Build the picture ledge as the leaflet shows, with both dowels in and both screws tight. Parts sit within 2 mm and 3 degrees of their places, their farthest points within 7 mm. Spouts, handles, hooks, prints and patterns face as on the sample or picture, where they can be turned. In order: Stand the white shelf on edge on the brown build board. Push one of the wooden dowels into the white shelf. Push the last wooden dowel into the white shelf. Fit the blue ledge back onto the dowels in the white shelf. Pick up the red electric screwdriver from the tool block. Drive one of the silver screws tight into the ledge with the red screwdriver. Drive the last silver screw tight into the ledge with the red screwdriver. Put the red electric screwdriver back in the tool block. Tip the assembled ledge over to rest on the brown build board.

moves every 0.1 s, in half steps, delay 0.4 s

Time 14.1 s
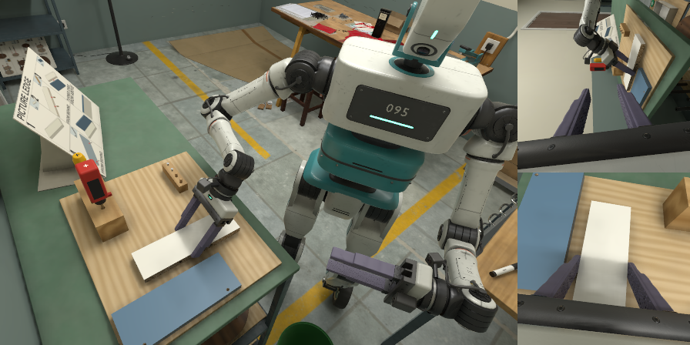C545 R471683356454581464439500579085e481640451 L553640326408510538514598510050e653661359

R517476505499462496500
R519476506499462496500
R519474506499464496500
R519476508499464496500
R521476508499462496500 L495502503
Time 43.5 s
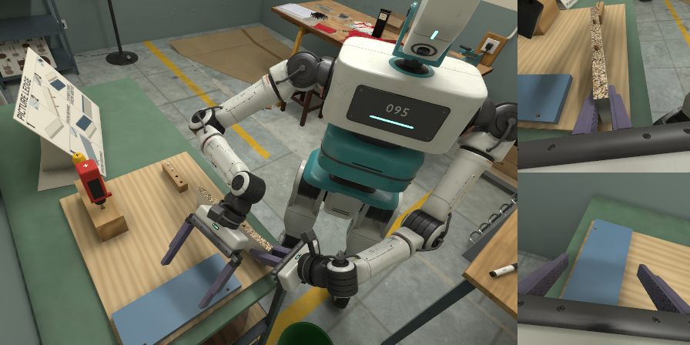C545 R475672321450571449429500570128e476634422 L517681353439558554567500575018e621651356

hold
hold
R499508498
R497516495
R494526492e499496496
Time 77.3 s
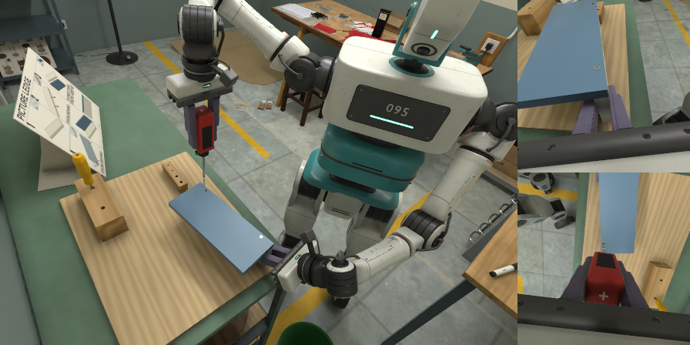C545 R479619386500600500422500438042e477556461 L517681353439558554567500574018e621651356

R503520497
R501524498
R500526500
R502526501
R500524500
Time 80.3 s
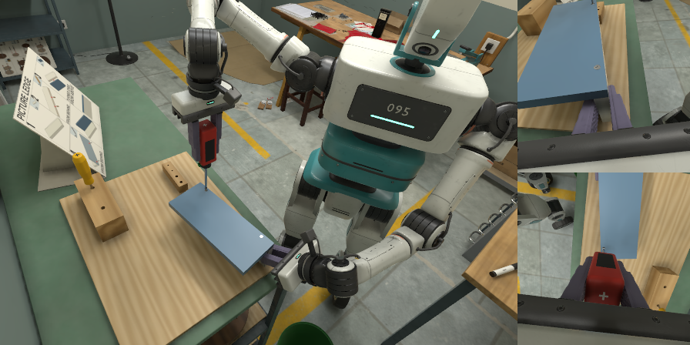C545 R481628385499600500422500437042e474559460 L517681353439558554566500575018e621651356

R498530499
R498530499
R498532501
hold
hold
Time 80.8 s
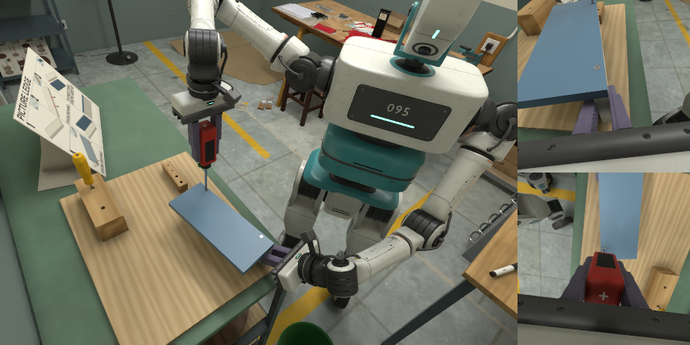C545 R481629386500600500422499437042e474560460 L517681353439558554566500575018e621651356

hold
R498530499
R498532499
hold
hold
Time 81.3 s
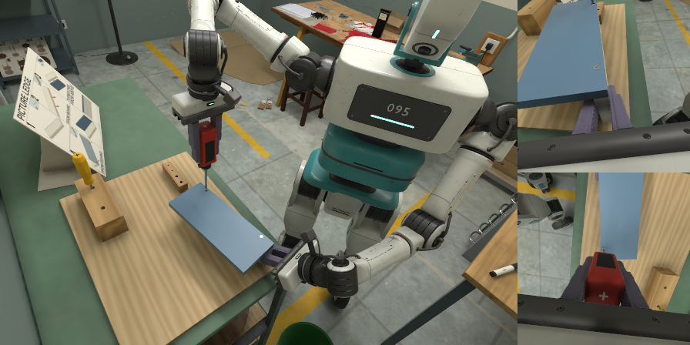C545 R481629386500600500422499437042e474560460 L517681353439558554566500575018e621651356

hold
R498530501
R498530501
R498532501
hold
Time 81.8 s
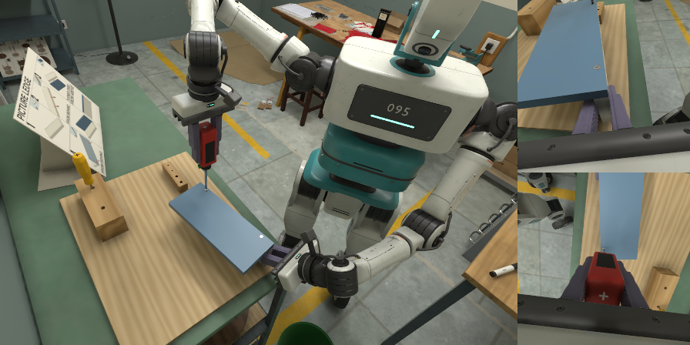C545 R481630385499600500422500437042e474560460 L517681353439558554566500575018e621651356

hold
hold
hold
R498530499
R498532499
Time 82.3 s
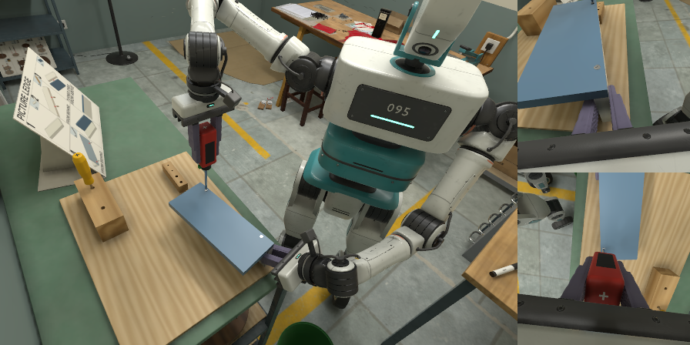C545 R481630386500600500422499437042e474560460 L517681353439558554566500575018e621651356

hold
hold
hold
hold
hold
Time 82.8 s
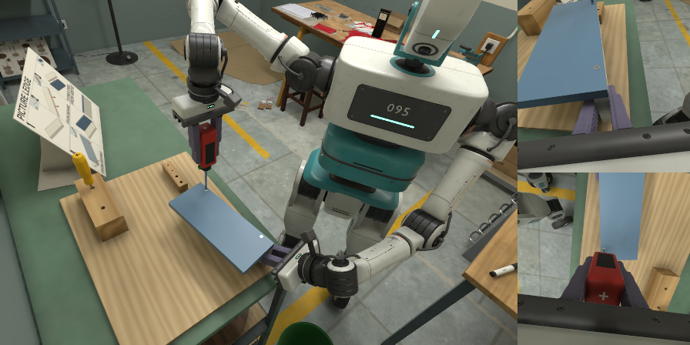C545 R481631385499600500423500437042e474560460 L517681353439558554566500575018e621651356

hold
R498518501
R496504501
R488484499
R476466495
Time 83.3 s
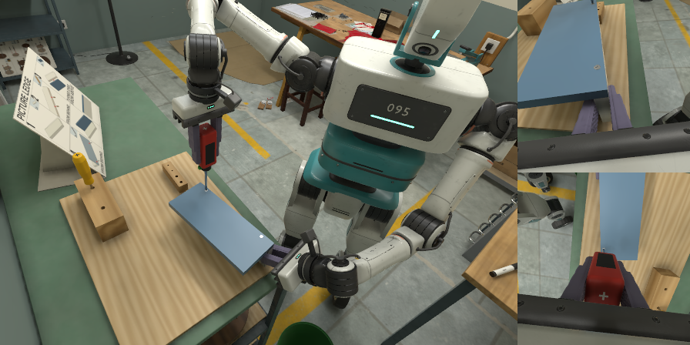C545 R481631385499600500423500436042e474560460 L517681353439558554567500575018e621651356

R449464489
R428480483
R412494479
R404498478
R402500478
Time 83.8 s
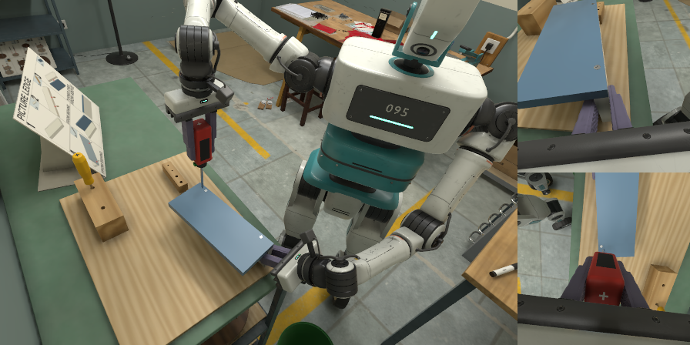C545 R477627385500600500422500438042e474560460 L517681353439558554567500575018e621651356

R402500478
R402502478
R403504476
R405512476
R405518476
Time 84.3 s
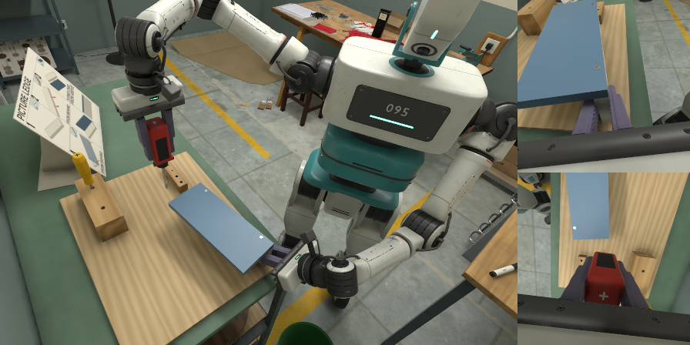C545 R452625379501600500421501438042e472559453 L517681353439558554567500575018e621651356

R409522478
R415522477
R435518481
R458510488
R479502494
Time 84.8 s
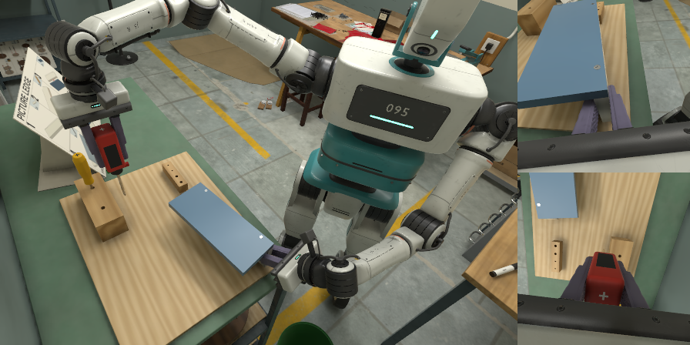C545 R426629373501600500421501438042e470558436 L517681353439558554567500574018e621651356

hold
R501498498498500499500
hold
R500498500500500500500
hold
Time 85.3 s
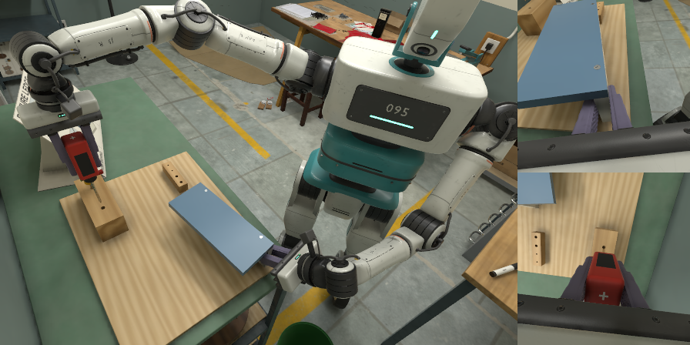C545 R413633370500600500422500438042e470564420 L517681353440558554567500574018e621651356

R499502502
R501506502
R501514502
R499520502
R499528502
R500534500
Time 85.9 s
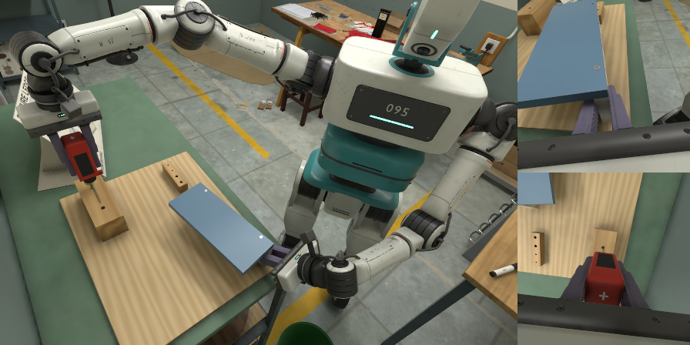C545 R413633370500600500422500438042e470564420 L517681353440558554567500574018e621651356

R500544500
R499552502
R501554502
R499548502500500500518
R500532500
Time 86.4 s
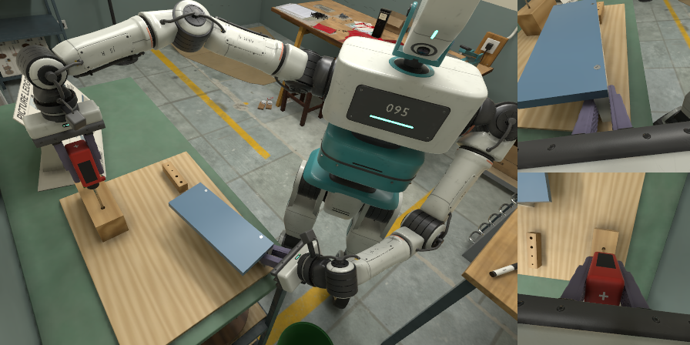C545 R413640370500600500422500438042e469566421 L517681353440558554567500574018e621651356

R500516500
R500504500
R500500500
hold
hold
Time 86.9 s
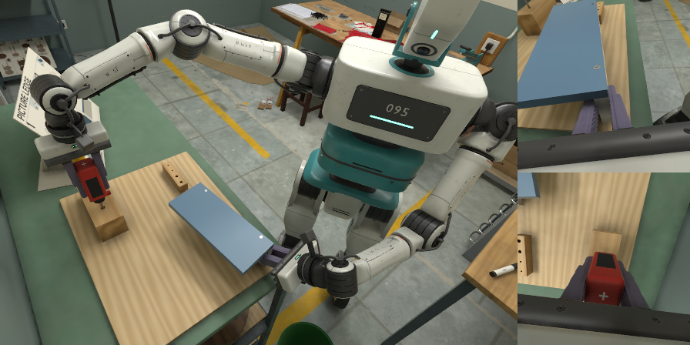C545 R413653371501600499422500438042e467571421 L517681353440558554567500574018e621651356

hold
hold
R509500490 L500500500497500503500
R519500476500500500520 L501500502494500507500
R533500460 L503498503488500511500
R547498447501500498500 L503498503483500516500
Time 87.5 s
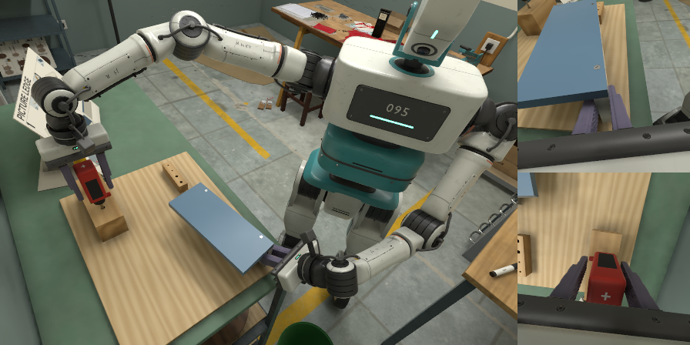C545 R413654371500600499422500438060e467571421 L517681353439558554567500574018e621651356

R560496451503502490500 L505498506482500518500
R569492462503502482500 L505500506482500518500
R576488474502504473500 L503500505483500516500
R584484485503504468500 L503500505483500516500
R586482492504506464500 L503500505482500518500
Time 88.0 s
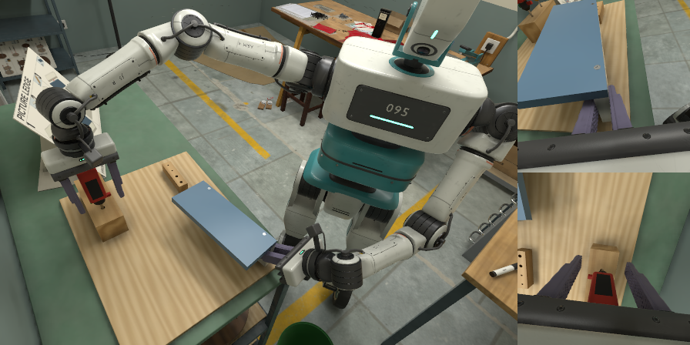C545 R422654361502600500422501438080e469569417 L518681354434558548566513574018e625654358

R586480492504506464470 L503500505482502518500
R585482494504504464500 L505500504483502516500e522518523
R585486495504504464500 L505502506483500516500
R584492499504506464500 L505502506482500518500
R582498505504506464500 L503502503483502516500
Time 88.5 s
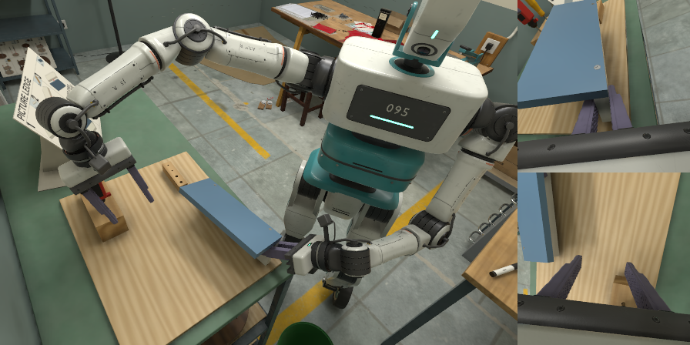C545 R444650356529596503422525442080e470569412 L519681355425554538562536570018e633660364

R581502509502506463500e494508507 L503502503486500513500
R582506511503506461500e496506505 L503502503489500509500
R582506511504506464500e494512507 L501500502494500507500
R582506513504506464500e493514508
R578504512504504464500e498512508 L500500500
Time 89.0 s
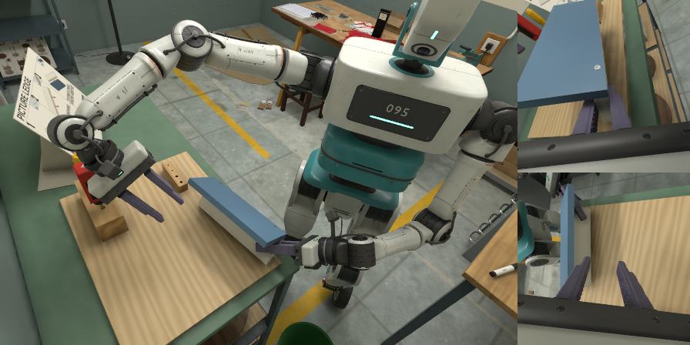C545 R467647355559581504433552447050e469573411 L520681356417548530555557562018e640664370

R571504512503504468500e494516505
R555502510503504476500e495512503
R536500506503504484500e498506501
R516500501500502492500
hold
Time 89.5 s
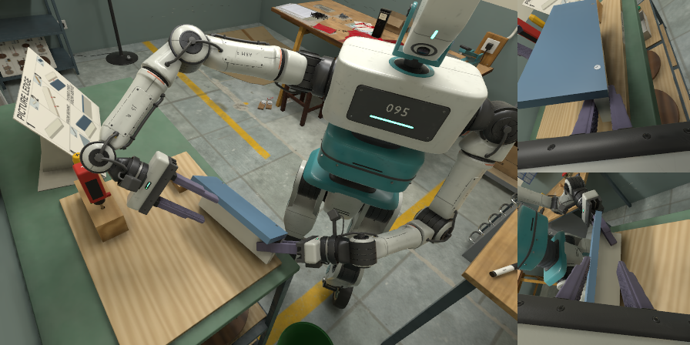C545 R489649359583556503452573452050e468575413 L520681356415546527552561559018e643665372

hold
hold
R503504505
R508510509
R513516514e499496504
R517522520e501490502
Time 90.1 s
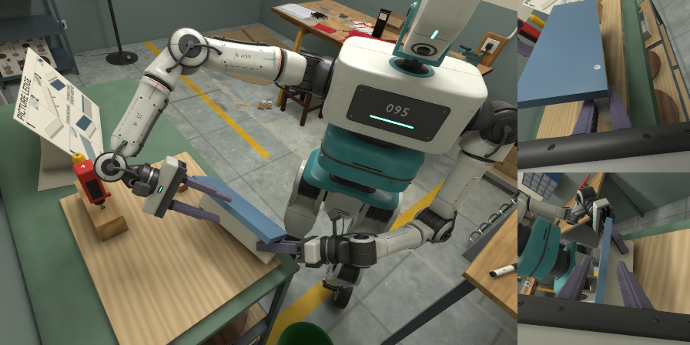C545 R495649360588547502459579454050e468577414 L520681356415546527552561559018e643665372

R519524522
R519522522500500500460
R514516517500500500460
R509512511502500501460
R505506506502500501460
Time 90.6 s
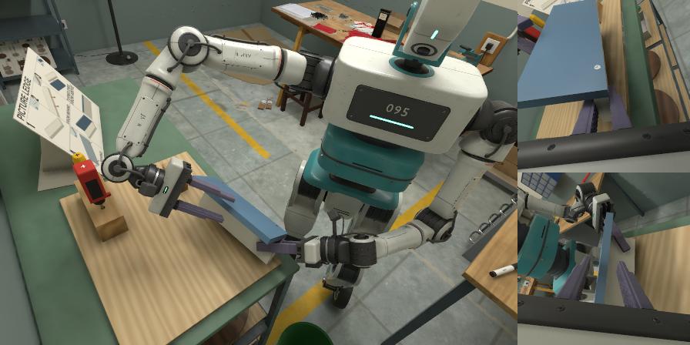C545 R498652363588547502459579454050e467576415 L520681356415546527552561559018e643665372

R500502500500500500476
R500500500 L500500500500500500500
hold
hold
hold
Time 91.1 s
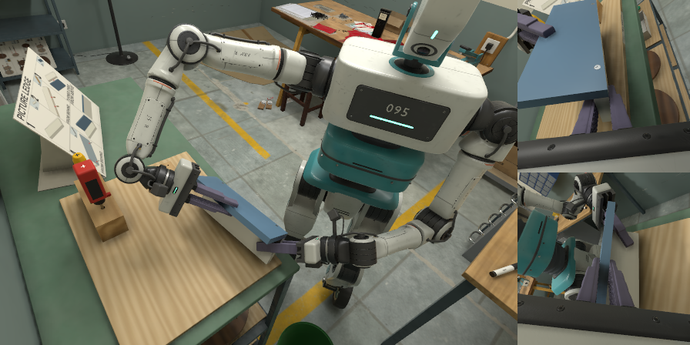C545 R501657367588547502459579455016e467576417 L520681356415546528552561559018e643665372

L500500500500500500510
hold
hold
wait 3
L505498497
L516492494
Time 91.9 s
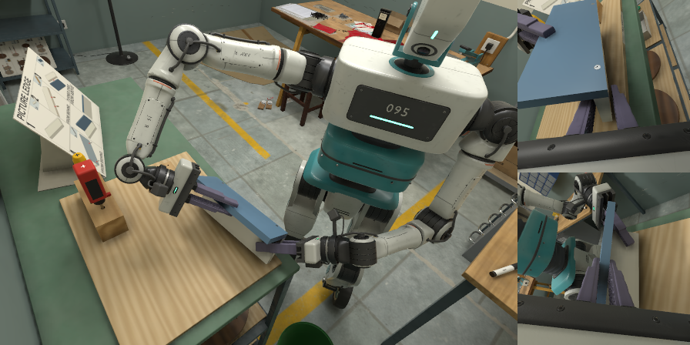C545 R501657367588547502459579454016e467576417 L520681356415546527552562559028e643665372

L534482489500500500512
R500498500 L553472484
R500496500494500505500 L564464479e544500492
R500492500486500511500 L566458480
R500490500483500516500 L559454484
R500490500478500519500 L550452487
R500494500475500520500 L536456492
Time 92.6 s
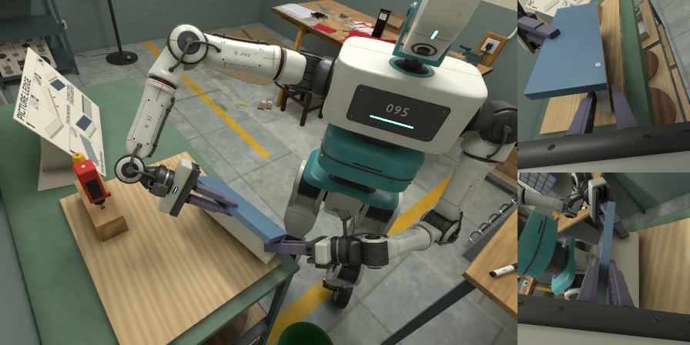C545 R501657367588547502459579454016e467576417 L527678354415546527552562559028e649666370

R498500499475500520500 L524468495
R498502499475498520500 L513480498
R498504499475498520500e503496555
R498508499475500520500
R499514498473500521500
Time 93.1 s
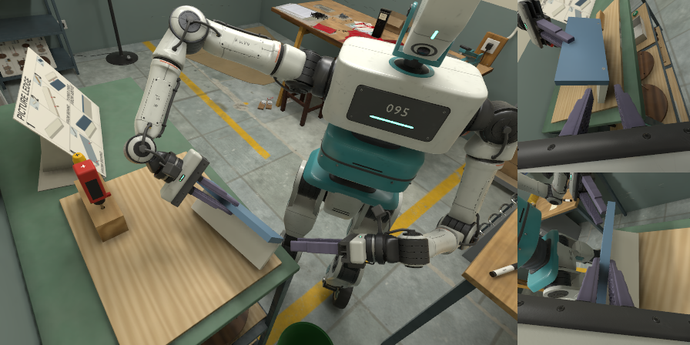C545 R501656366578562492446561441016e466571431 L542666350415546527552562559040e659664367

R499516498473500521500
R499518498475498522500 L502500501
R499518498475498522500
R499520498477500520500
R498518499483500514500 L500500500
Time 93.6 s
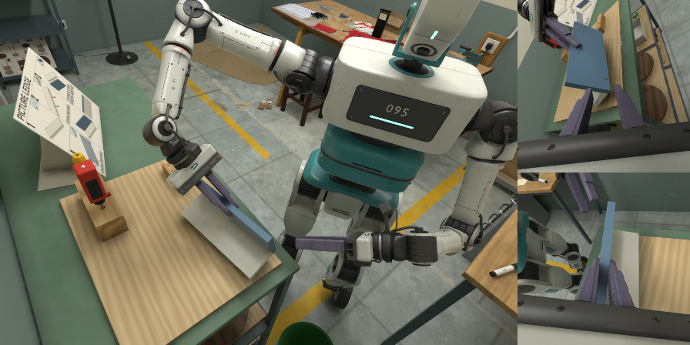C545 R500659366564573475436532430016e467571447 L544663349415546527552562559040e660664366

R498514501491500508500
R498512499494500505521
R499508498497500503500
R500504500
hold
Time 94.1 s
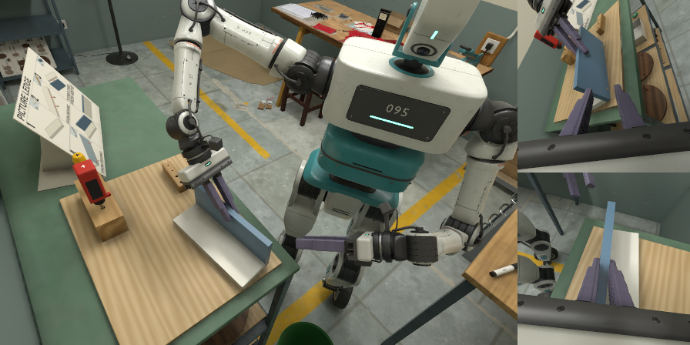C545 R500665365549577459433503426016e468570455 L544663349415546527552562559040e660664366

hold
hold
hold
hold
R499488502
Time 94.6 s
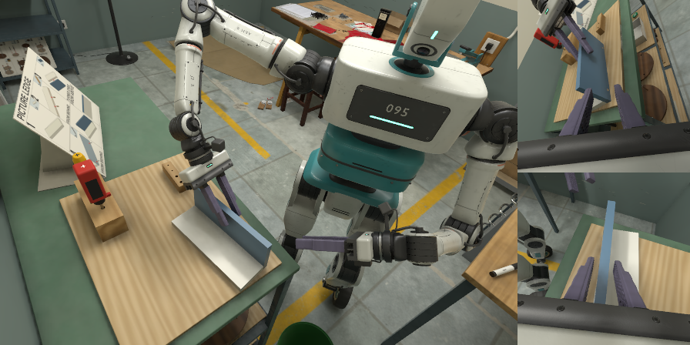C545 R500667365548577457433500426037e468571455 L544663349415546527552562559040e660664366

R497472503500500500524 L500500500500500500520
R492452506
R491434508
R488424513
R483422516e532450526
R480422519e534454527
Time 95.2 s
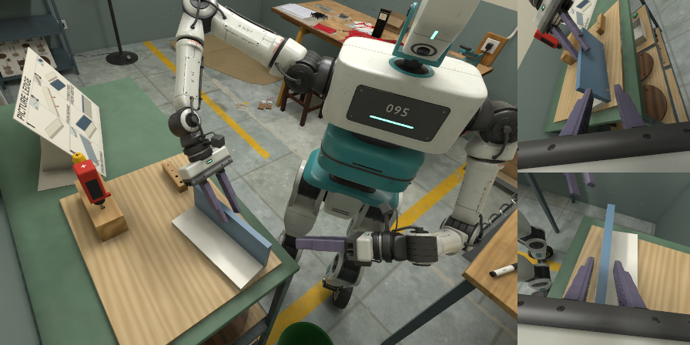C545 R500662365547577457433500426037e469568456 L544663349415546527552562559040e660664366

R478426519
R483444516
R489464509
R494484505
hold
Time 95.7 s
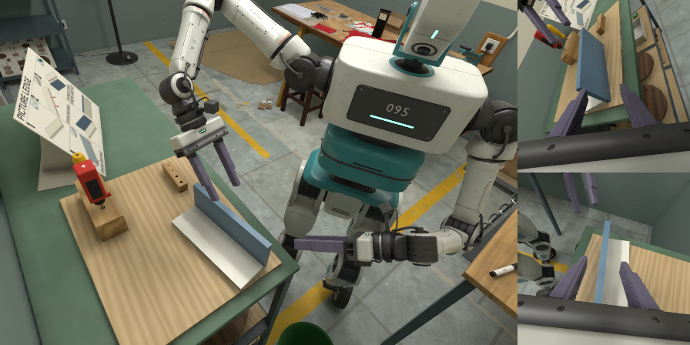C545 R495642370547577457433500426061e477555462 L544663349415546528552562559060e660664366

R500500500
hold
hold
hold
hold
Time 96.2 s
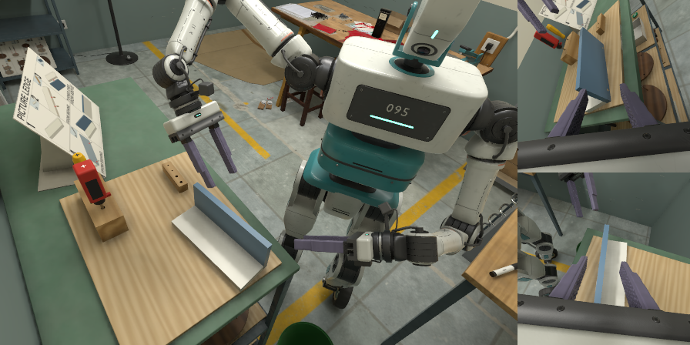C545 R493635372547577457433500426061e481552466 L544663349415546527552562559060e660664366

hold
hold
hold
hold
hold
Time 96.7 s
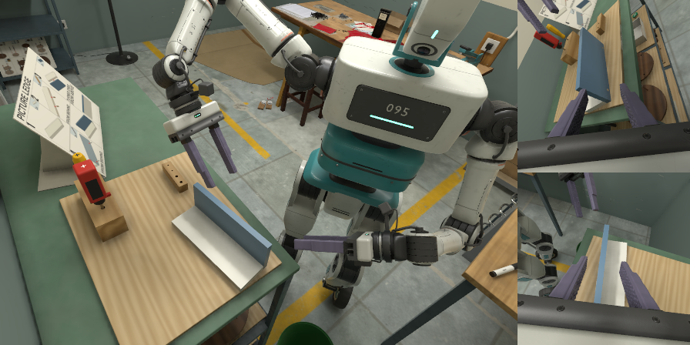C545 R493635371548577457433500426061e481552466 L544663349415546527552562559060e660664366

done
